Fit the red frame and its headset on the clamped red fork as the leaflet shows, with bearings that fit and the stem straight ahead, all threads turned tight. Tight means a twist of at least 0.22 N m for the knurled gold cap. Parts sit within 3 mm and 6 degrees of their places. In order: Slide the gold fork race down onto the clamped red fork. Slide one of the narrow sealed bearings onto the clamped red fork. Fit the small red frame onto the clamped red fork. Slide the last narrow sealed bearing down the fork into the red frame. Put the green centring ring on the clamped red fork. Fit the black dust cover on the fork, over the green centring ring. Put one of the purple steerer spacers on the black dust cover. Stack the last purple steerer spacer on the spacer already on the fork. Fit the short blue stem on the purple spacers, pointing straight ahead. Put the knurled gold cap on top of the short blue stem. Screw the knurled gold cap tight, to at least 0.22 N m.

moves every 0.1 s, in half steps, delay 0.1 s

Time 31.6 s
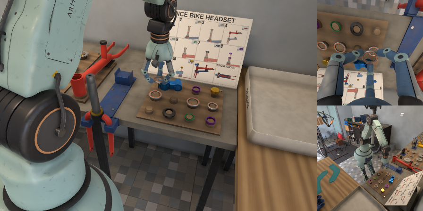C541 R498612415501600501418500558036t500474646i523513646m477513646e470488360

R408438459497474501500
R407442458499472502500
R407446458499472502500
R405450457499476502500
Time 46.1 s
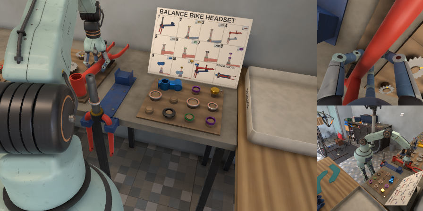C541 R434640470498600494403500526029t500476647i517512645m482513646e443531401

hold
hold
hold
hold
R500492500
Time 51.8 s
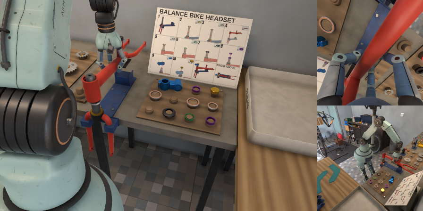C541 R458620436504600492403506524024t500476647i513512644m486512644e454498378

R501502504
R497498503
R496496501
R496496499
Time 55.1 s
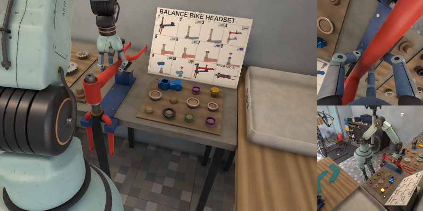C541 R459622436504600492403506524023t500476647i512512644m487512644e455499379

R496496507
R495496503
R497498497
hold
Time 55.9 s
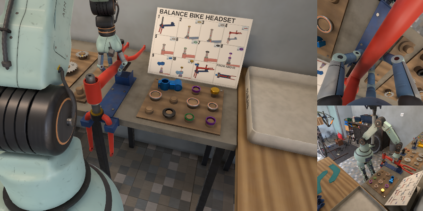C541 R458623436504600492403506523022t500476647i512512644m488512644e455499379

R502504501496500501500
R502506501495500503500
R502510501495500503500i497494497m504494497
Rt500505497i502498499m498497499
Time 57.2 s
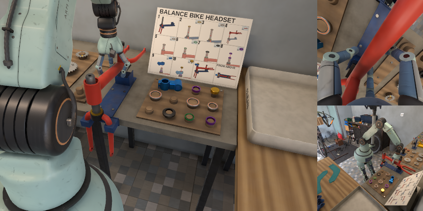C541 R458625436503599488403505523062t500461646i534519646m466519647e455502382

R503458497t500505500i495497500m505497500
R502440488502504501500t500501500i498499500m502499500
R501428473502508501500t500505499i494496498m507496498
R493422445504516501500t500509498i489493497m511494497
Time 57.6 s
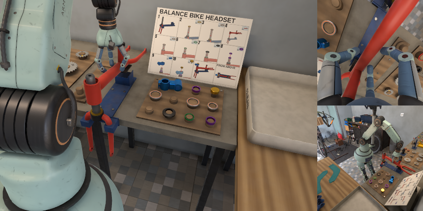C541 R459612433502599489404505526054t500464646i530517646m470517646e455495374

R485428419504526499500t500510497i488493496m512493496
R478434404508536501500t500502501i499499502m501499502
R476442397510544501500t500497502i503502502m497502502
R475454392508544501500t500502500i498499500m502499500
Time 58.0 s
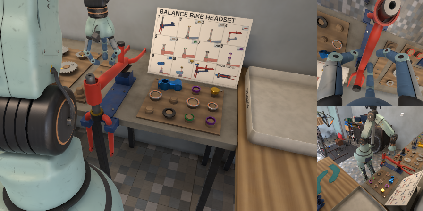C541 R454598414500600495414502550040t500470646i524514646m476514646e454481349

R474470394506540500500t500500501i499500500m501500500
R478502415504530499500t500504499i495497499m505497499
R486528442502518501500t500499501i501501501m499500501
R492534472500510500500i503502502m496502502
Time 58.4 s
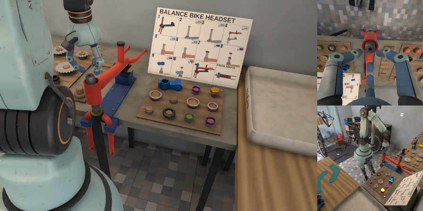C541 R449597395500600500427500569034t500472646i521512645m479512645e453476332

R497528491500504500500t500499501
R499518497m497502501
hold
R500502500
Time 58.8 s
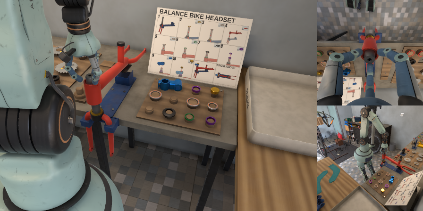C541 R448601394500600500429500570041t500471647i524514647m475515647e453476334

hold
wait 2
Rt500505500i495497500m505497500
hold
Rt500505500m505497500
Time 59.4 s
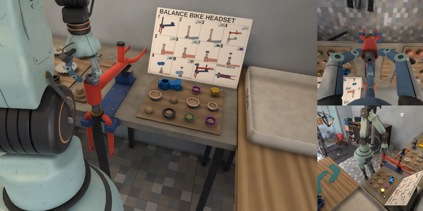C541 R448601394500600500429500570036t500474647i522513647m477513647e453476334

Rt500504499i495497498m505497498
R500506500t500501500i499499500m501499500
R500516500
R500526500
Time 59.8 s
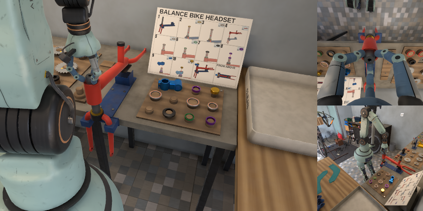C541 R448602394500600500429500570028t500477646i518510646m480511647e453476335

R502534501i502501501
R501544503t500500501i503502502
R501550503
R499550502t500500501i500500501m505498498
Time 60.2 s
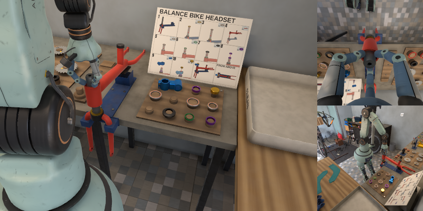C541 R449606394500600499429501570027t500478646i518510645m480511647e453477340

R499550502502502501500t500502499i497499499m507496497
R501548503
R501546503t500502500
R501538504
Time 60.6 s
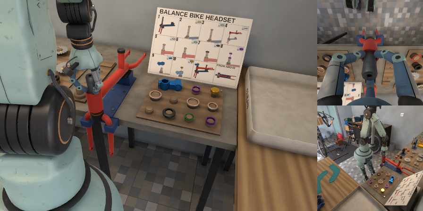C541 R449612394501600499429501571025t500479644i517509644m481511646e453479345

hold
R499522502501498503500
hold
hold
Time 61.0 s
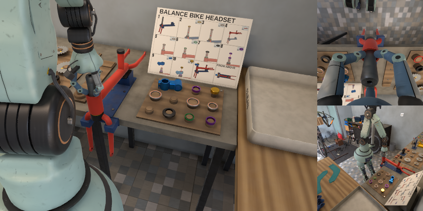C541 R449614394501600499429501570024t500480644i517509644m482511645e452480347

hold
R499504502t500500501i499500500m502498500
R499480502t500500501i499500500m501500500
R501438503t500498500i502501500m499501500
R502404501t500501498i499500499m501500499
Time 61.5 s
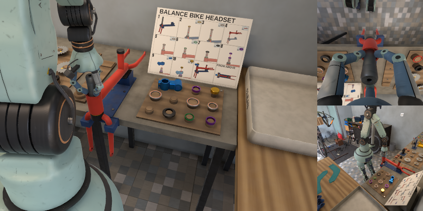C541 R449611394500600499429501570026t500478645i518510645m482511646e453478341

R503402499t500500499i501500500m498501500
R510416501t500497500i502501500m496502500
R537440508t500490501i510506501m489506500
R565466513t500490502m490505501
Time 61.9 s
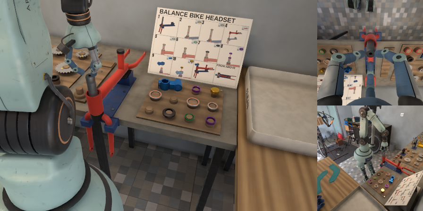C541 R451591395500600500429500570031t500476644i520511645m479513646e453475326

R591490518t500492502i508505502
R607510521m496501501
R613522521t500497500
R611528521i501501500
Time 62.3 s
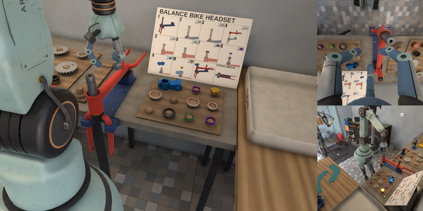C541 R471590398498600500429499570051t500466646i529517647m471517647e455476333

R611534521t500499500
R611538522
R611542522
R609544522
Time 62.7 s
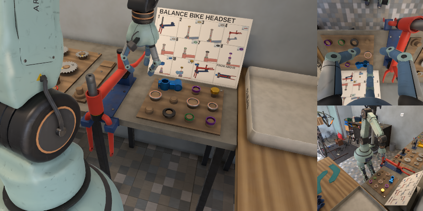C541 R492596402498600500429499570053t500465646i530517647m470517647e461479342

R605546521
R606548519
R605548521499500496500
R602550522
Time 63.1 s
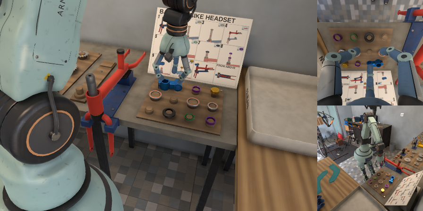C541 R519607406498600500429499570053t500465646i530517647m470517647e479490357

R602554522
R601556519
R601558519
R595560519
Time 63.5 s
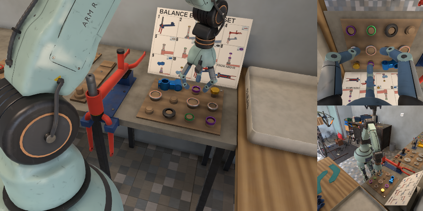C541 R542618410499600500429500570053t500465646i530517647m470517647e495503365

R576558517
R555552512
R529542508
R508530503
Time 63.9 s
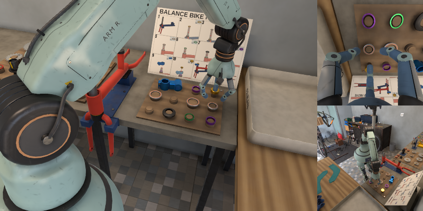C541 R557630413499600500429500570053t500465646i530517647m470517647e504515370

R497516501
R497508501
hold
hold
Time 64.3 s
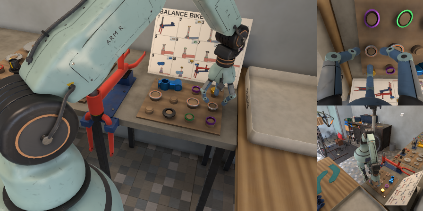C541 R557633413500600500429500570053t500465646i530517647m470517647e505516370

hold
R497514503
R496526507
R497534508
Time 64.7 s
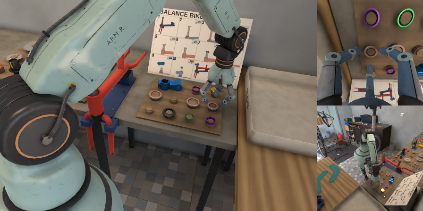C541 R557636414500600500429500570053t500465646i530517647m470517647e505518371

R498534506
R499530502
R500522500
R500514500
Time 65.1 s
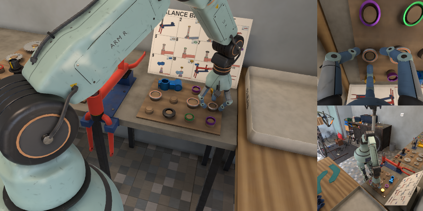C541 R556643415500600500429500570053t500465646i530517647m470517647e507522373

R500504500
hold
Rt500505500i496497500m505498500
Rt500510500
Rt500504500i496497500m505497500
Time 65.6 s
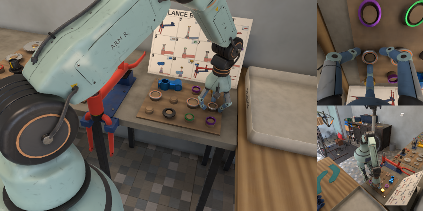C541 R556643415500600500429500570048t500468646i528516647m472516647e507522373

Rt500504500i495498500m505497500
Rt500501500i498499499m502499499
Rt500505499i494497498m506497498
Rt500508497i491495496m509495496
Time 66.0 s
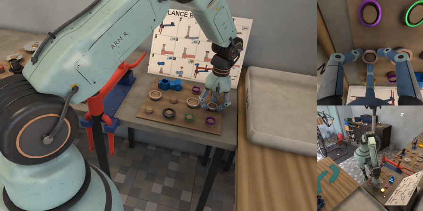C541 R556643415500600500429500570039t500473646i524514646m476514647e507522373

hold
Rt500508498m509494497
Ri492495497
hold
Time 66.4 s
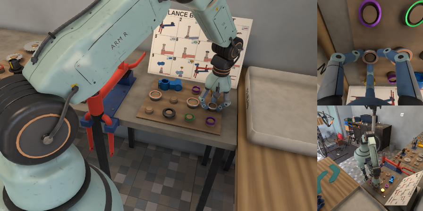C541 R556643415500600500429500570036t500474646i523514646m478513646e507522373

Ri491494497m509494496
Rt500508497m510494496
R500496500
R500480500
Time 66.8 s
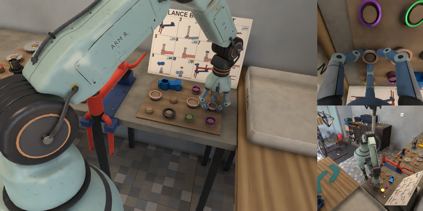C541 R556643415500600500429500570036t500474646i523513646m478513646e507522373

R496458499i490494496
R475434494
R451416490
R429412486
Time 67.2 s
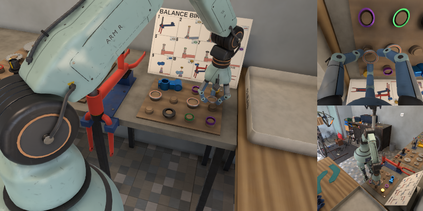C541 R551629413500600500429500570036t500475646i523513646m478513646e500511369

R413420483
R405426481
R401432479
R398434478
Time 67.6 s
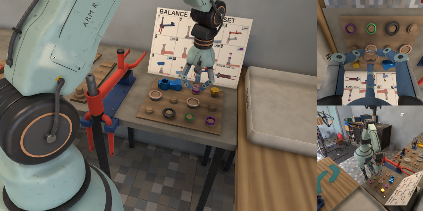C541 R531613410501600500429500570036t500475646i523513646m478513646e484494361

R394438477
R391442478
R391444478
R391444478
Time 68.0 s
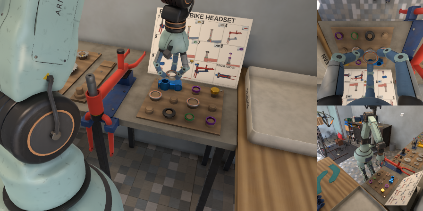C541 R507600405501600500429501570036t500475646i523513646m478513646e468483349

R391446478
R389450478
R389452479
R387454479501500503500
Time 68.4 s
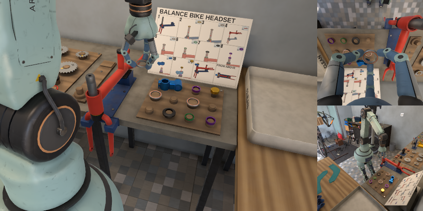C541 R483588401501600500429501570036t500475646i523513646m478513646e456476334

R387458477
R386460476
R389466479499500504500
R406480483
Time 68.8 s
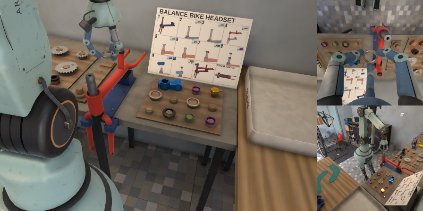C541 R458580396501600501429500570036t500475646i523513646m478513646e453474321

R430496487
R462514494
R485522499
R497516501
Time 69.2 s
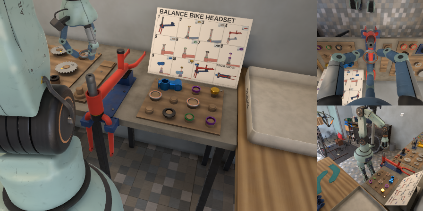C541 R449581394500600500429500570036t500475646i523513646m478513646e453474320

hold
hold
Rt500509496i490495496
hold
hold
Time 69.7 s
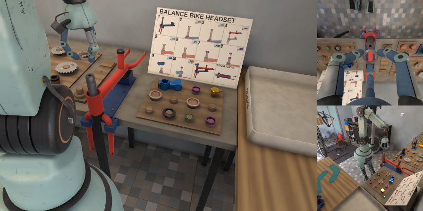C541 R449582395500600500429500570036t500475646i523514646m478513646e453474321

R500520500
R498540499
R498552499
R501556498
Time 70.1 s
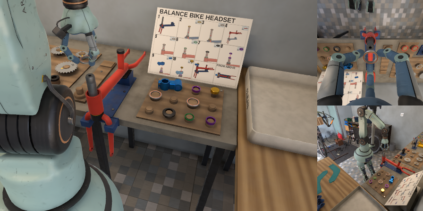C541 R449588394500600500429500570035t500475646i523514646m478513646e453475325

R501546498
R501534498
R500524500
R500518500
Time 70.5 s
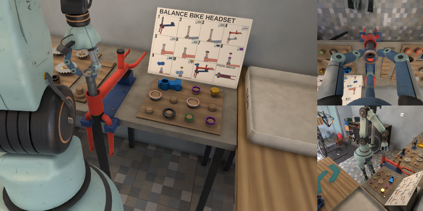C541 R449597394500600500429500570035t500475646i523514646m478513646e453475330

hold
R500502500
hold
Rt500508497m510495496
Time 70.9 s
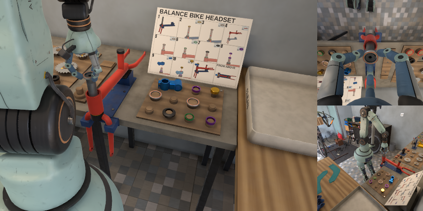C541 R449599394500600500429500570038t500474646i524515646m477514646e453476332

Rt500506498i493495497m508496497
Rt500502499i497498499m503499499
Rt500499500i501501500m499500500
Rt500497500i503502500m497501500
Rt500496500i503502500m497501500
hold
Rt500498500i501500500m498501500
Rt500498500i501500500m498501500
R500498500
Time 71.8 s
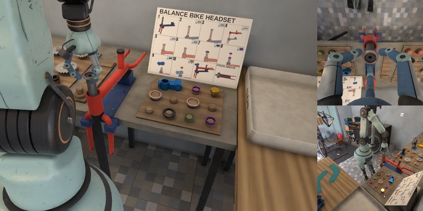C541 R449599394500600500429500570045t500470646i527516646m473516646e453476332

R500486500
R500476500
R500482500t500499501
Ri501500500
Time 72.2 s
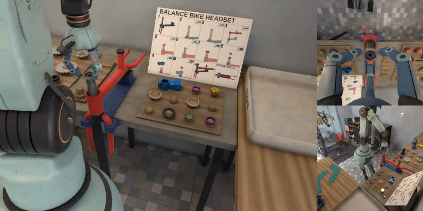C541 R449596394500600500429500570047t500468646i527516646m473516647e453475329

hold
R500500500t500506500i496497500m505497500
Rt500502500i498499500m502499500
Rt500505498i494497498m506496498
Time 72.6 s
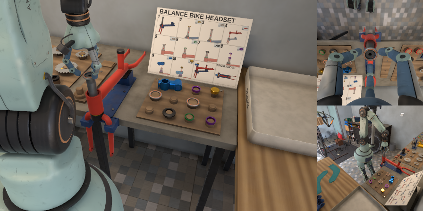C541 R449595394500600500429500570043t500471647i526515646m475515647e453475329

Rt500505500i496498500m504497500
hold
Rt500503501i498499501m502499501
Rt500503500i497498500m503499500
